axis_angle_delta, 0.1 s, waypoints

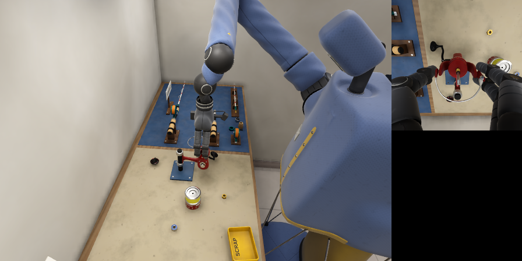R 495 27 157, -1 0 -100, -12 99 0, 80, tips 0 -54 177, 15 51 178, -15 48 177. Camera 327 718 781, 22 -76 -61, -96 -28 0

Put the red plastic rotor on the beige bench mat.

position: -0.1 0.0 0.0; gripper: 6.5; thumb: 0.0 0.2 0.0; index: 0.0 -0.1 0.0; middle: 0.0 -0.1 0.1
